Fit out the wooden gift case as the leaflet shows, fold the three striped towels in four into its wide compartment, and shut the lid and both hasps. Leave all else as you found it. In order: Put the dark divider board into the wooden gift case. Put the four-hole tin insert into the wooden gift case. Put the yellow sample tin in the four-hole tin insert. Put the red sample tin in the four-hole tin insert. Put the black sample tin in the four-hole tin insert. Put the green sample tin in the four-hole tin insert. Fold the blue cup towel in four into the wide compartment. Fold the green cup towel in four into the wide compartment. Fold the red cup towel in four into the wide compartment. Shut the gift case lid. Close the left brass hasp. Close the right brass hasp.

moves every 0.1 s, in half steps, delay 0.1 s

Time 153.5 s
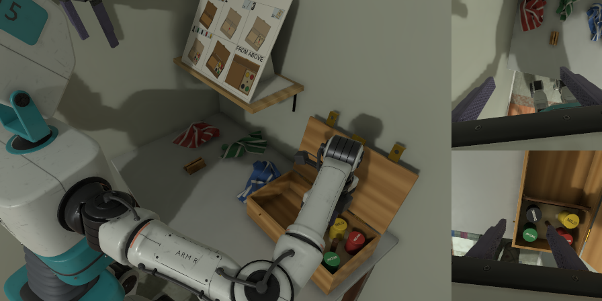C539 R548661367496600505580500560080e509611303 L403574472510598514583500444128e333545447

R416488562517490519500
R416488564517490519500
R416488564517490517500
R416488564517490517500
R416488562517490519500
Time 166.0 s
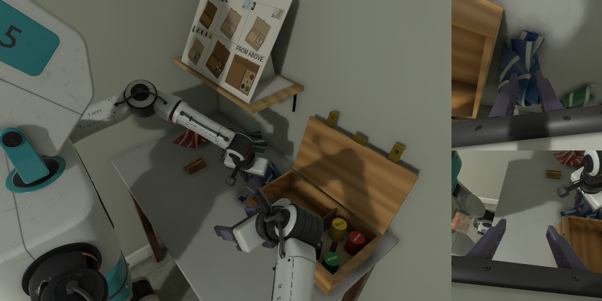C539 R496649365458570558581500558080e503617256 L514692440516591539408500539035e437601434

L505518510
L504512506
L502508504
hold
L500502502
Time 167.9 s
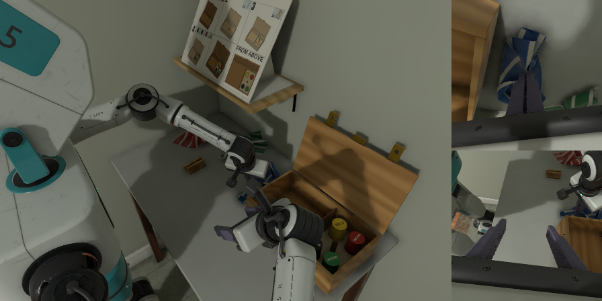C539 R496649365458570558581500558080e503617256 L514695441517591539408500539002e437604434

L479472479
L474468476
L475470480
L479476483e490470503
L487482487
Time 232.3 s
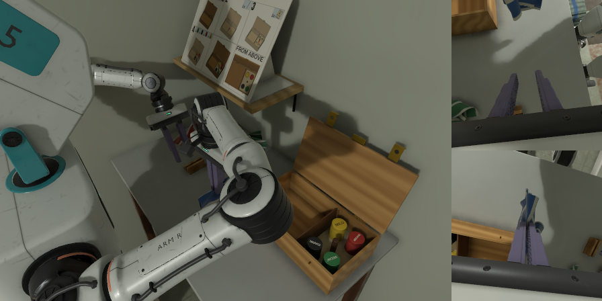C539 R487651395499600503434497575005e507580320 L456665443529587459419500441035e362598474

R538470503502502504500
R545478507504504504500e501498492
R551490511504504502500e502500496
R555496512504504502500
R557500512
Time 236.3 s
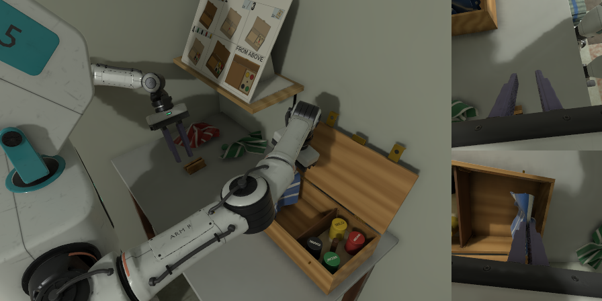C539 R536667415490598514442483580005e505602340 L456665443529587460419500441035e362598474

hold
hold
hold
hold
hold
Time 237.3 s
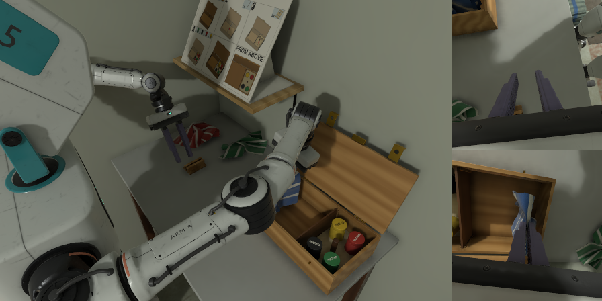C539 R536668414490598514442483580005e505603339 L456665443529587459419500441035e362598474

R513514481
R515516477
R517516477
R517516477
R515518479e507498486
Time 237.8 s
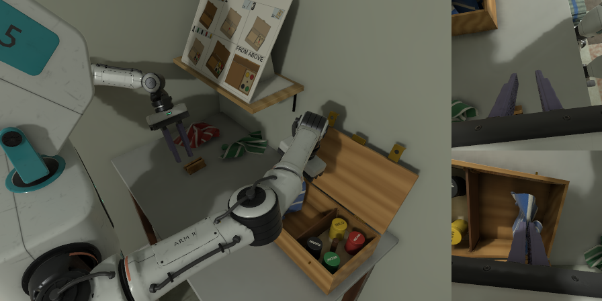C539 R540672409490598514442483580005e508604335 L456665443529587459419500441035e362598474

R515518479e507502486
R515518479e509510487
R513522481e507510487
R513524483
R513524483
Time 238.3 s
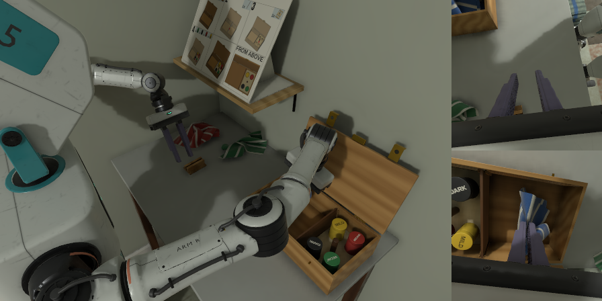C539 R544677403490598514442483580005e510606330 L456665443529587460419500441035e362598474

R513524481
R513524481
R511526483498500498500
R511528485496500498500
R511528485496500496500
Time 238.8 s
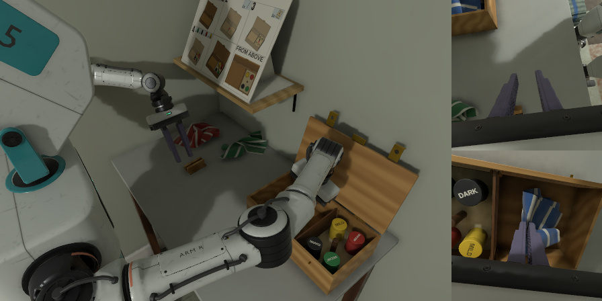C539 R547684398490599514442483580005e511609328 L456665443529587460419500441035e362598474

R509528485496500496500
R509528487494500496500
R509528487494500494500
R507526489494500494500
R507522489494500496500
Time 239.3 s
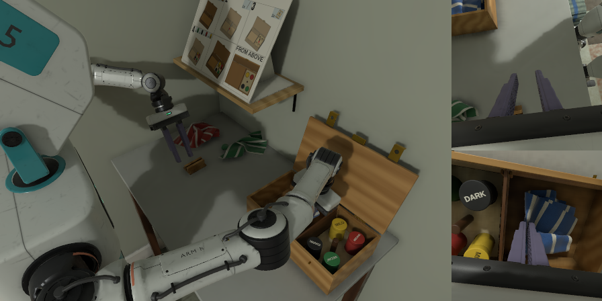C539 R550692395494599509442489580005e511612328 L456665443529587460419500441035e362598474

R504516494
R504510496498500498500
hold
hold
R500500500
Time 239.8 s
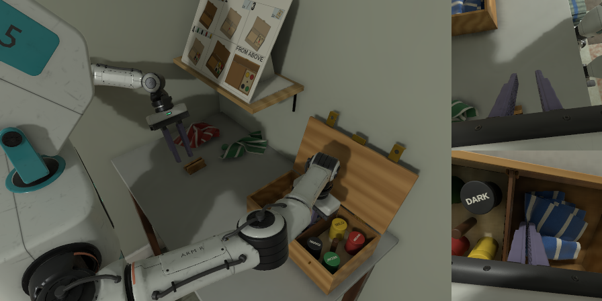C539 R551696393496600505441493581005e511614329 L456665443529587460419500441035e362598474

hold
R500498500500502500500
R498492502
R494486506498504500500
R491474513498508498500
R485462517496512498500
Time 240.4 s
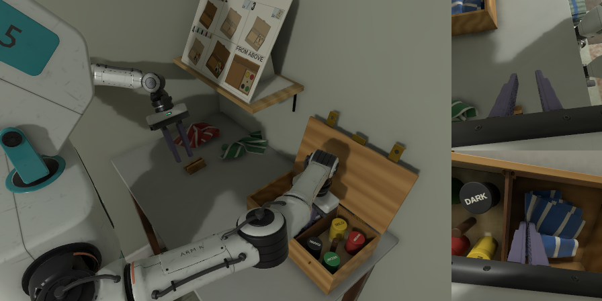C539 R551694394496600505444494582005e511613330 L456665443529587460419500441035e362598474

R481452521494514496500
R480446525494518496500
R479446521496522498500
R479446517498524500500
R481446515498528500500
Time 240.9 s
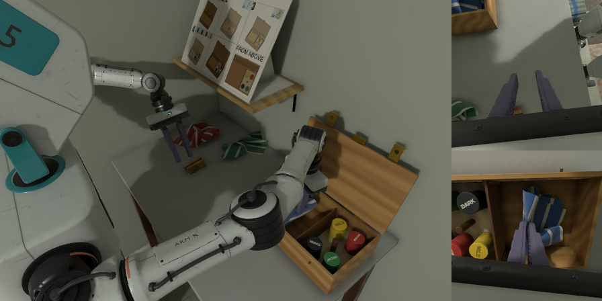C539 R545680400500600501458499591005e509606334 L456665443529587459419500441035e362598474

R481448511498532500500
R482450507498536500500
R484450505500536500500
R484452505500536500500
R484456501500536500500
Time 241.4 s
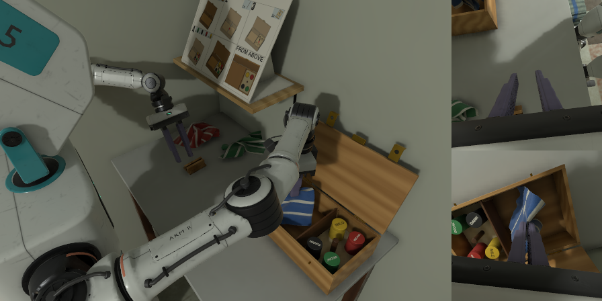C539 R541666402500600500490500599005e507598335 L456665443529587459419500441035e362598474

R482462497500536502500
R484466493500538502500e497470488
R484468493500538500500
R484468493500536500500
R483470491500536502500
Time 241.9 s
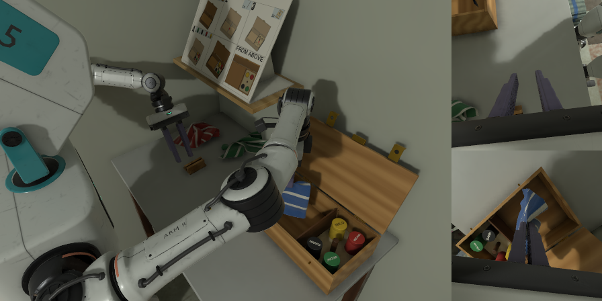C539 R536655401501600500525500597005e506590332 L456665443529587459419500441035e362598474

R483472489500536502500
R483472491500536500500
R483472491498538500500
R483476489498538500500
R481482485500536500500
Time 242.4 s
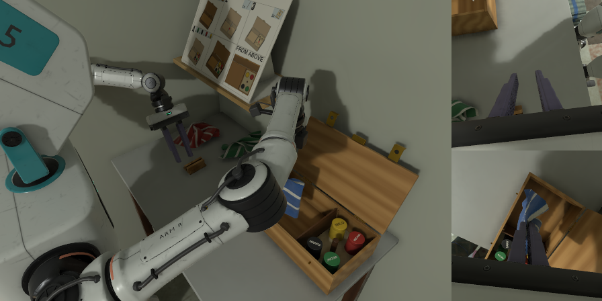C539 R531647398500600500558500582005e506584328 L456665443529587459419500441035e362598474

R481488481500536500500
R479494479500536502500
R477496480500536502500
R476498478500538500500
R476498478500538500500
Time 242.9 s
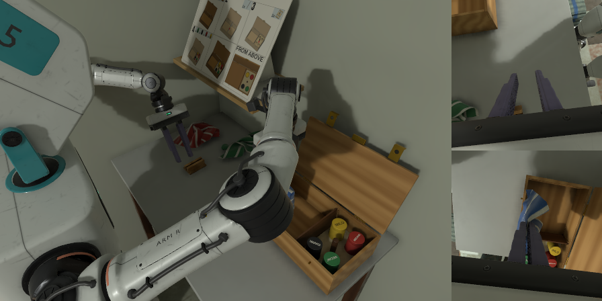C539 R525645393500600500582500557005e507580321 L456665443529587459419500441035e362598474

R476498478500536502500
R476498478500536502500e494480474
R476498478498538500500e494482476
R476496478500538500500e496484476
R478498477500536500495
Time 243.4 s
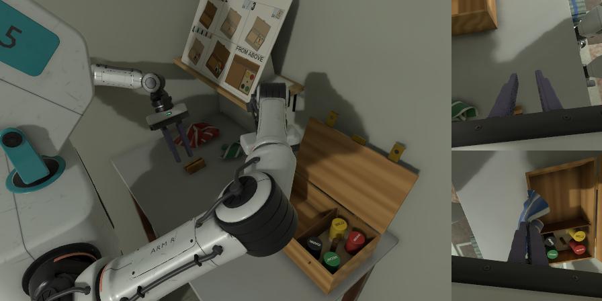C539 R519645387500600500597500524005e506575313 L456665443529587459419500441035e362598474

R476500478500536502500
R477500480500536502500
R477502480498536500500
R478502477498538500500
R478506477500538500500
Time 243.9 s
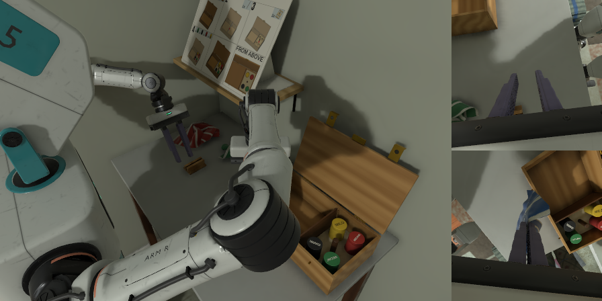C539 R513645380500600500599500489003e505572307 L456665443529587459419500441035e362598474

R476508478500536500500
R476508478500536500500
R479508479500538502500e491484483
R479510479498538502500e491484483
R479508479500536500500
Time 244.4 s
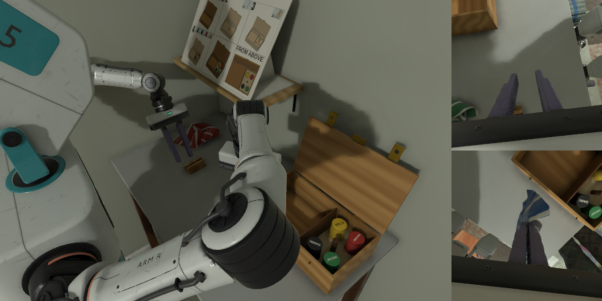C539 R507647374500600500589500455003e504569300 L456665443529587459419500441035e362598474

R477510480500536500500
R477508480500538500500
R478508477498538500500
R479508479498538500500
R477510480500536500500
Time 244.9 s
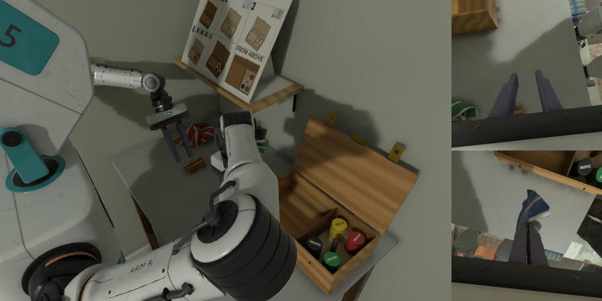C539 R501650368500600500568500427003e502566295 L456665443529587459419500441035e362598474

R477510480500536500500
R479512479500538502500e503508480
R481512481500538502500e503510482
R481516481498536500500e497500488
R481518483498536500500e501504490
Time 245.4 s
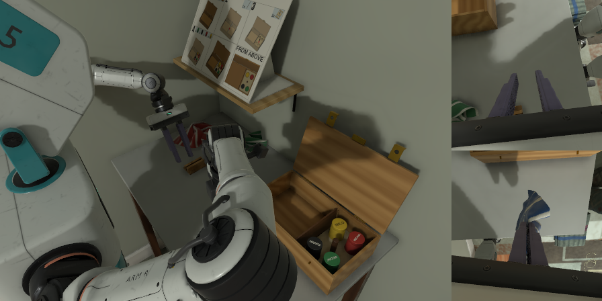C539 R495653363499600500538500408003e501566291 L456665443529587459419500441035e362598474

R481518485500538500500e507512489
R481520485500538500500e503506492
R481520485500536500500e502504494
R481520485500536500500e509514491
R481520485500538500500e507512491
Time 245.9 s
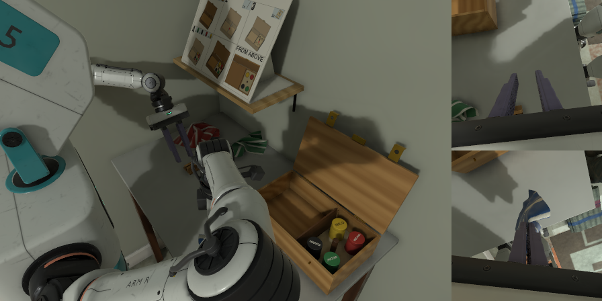C539 R489658358500600500504500400003e501567288 L456665443529587459419500441035e362598474

R481520485500538500500
R481520485500536500500e500502496
R481520485500536500500e508514495
R485524489500534500500e510516501
R490526497498532502500
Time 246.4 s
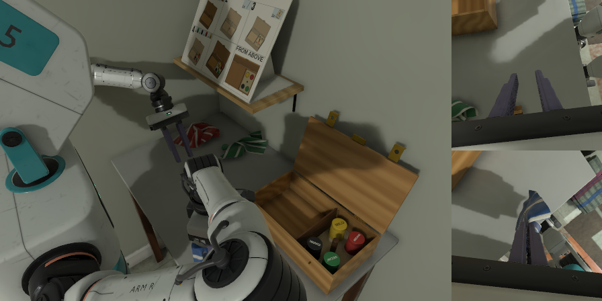C539 R484664354500600500469500405003e503569286 L456665443529587459419500441035e362598474

R498528506498526502500
R505530514500518500500
R511530521502512498500
R516526527500508500500
R518522531
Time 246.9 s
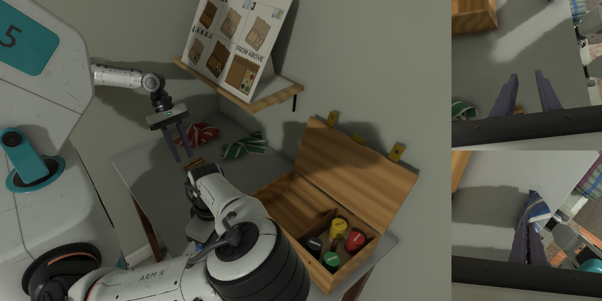C539 R485672358500600500452500412003e505571292 L456665443529587460419500441035e362598474

R520520533
R520520535502500498500
R518520535
R518522533
R518524531
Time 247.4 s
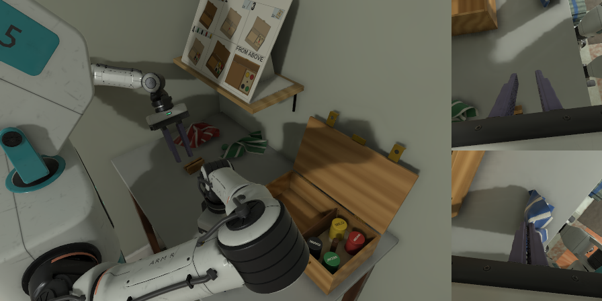C539 R490678367500600500451500413003e507575302 L456665443529587460419500441035e362598474

R518524529
R516526527
R516528527
R514528525e508526524
R514526523e511534517
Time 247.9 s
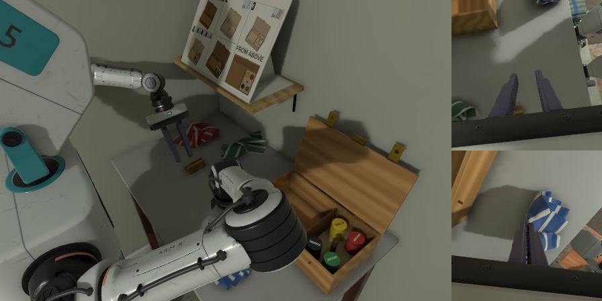C539 R495685375500600500451500413003e509580311 L456665443529587460419500441035e362598474

R513524521e509530515
R509516513
hold
hold
R500500500
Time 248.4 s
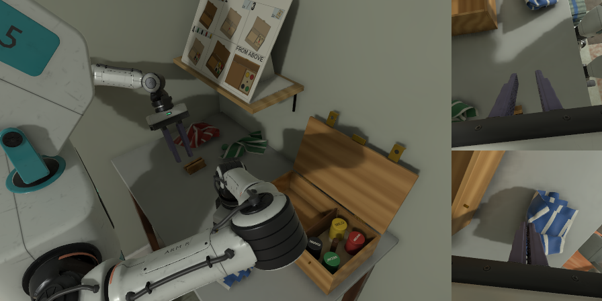C539 R497690378500600500451500413003e511586314 L456665443529587460419500441035e362598474

hold
R502508506
R507518514
R511524517
R511522517
R509522515
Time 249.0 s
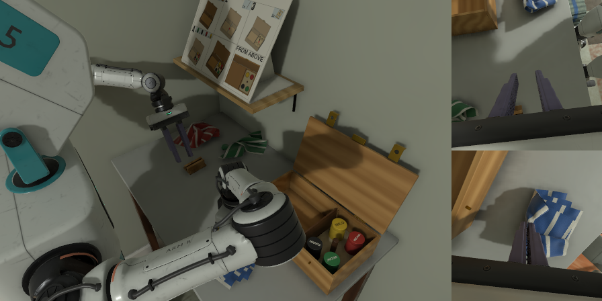C539 R498693381500600500451500413003e511588317 L456665443529587460419500441035e362598474

R509520515
R507520514
R507516512
R505512508
R502508506
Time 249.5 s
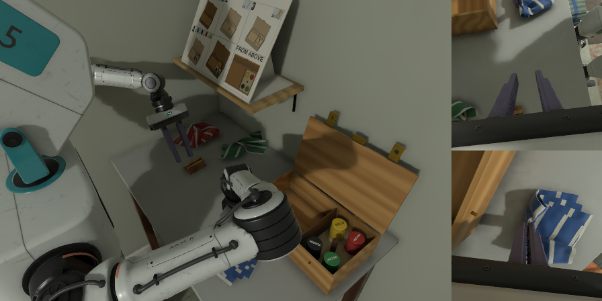C539 R500699385500600500451500413003e511592321 L456665443529587460419500441035e362598474

R502504504
hold
hold
hold
hold
R500502500498500502500
